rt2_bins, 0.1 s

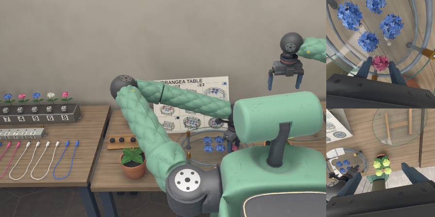R 631 -216 382, 0 0 -100, 0 -100 0, 110. L 547 4 104, 0 0 -100, 68 -73 0, 47. Camera -555 257 1168, 80 5 -59, 1 -100 -7

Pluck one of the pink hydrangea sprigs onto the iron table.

0 128 128 128 128 128 128 0 128 128 128 128 128 128 112
